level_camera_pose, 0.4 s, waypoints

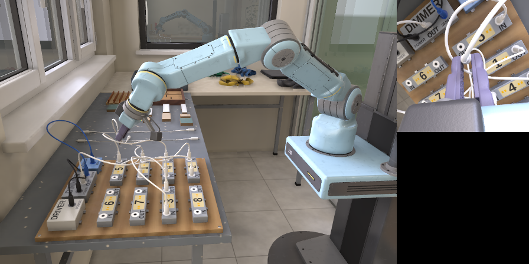R -212 340 812, -51 85 17, 31 0 95, 10. Camera 500, 1 37 93, 100 -2 0
R447585453449585517531500595010

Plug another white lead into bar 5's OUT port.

R442603449449584517531500595000
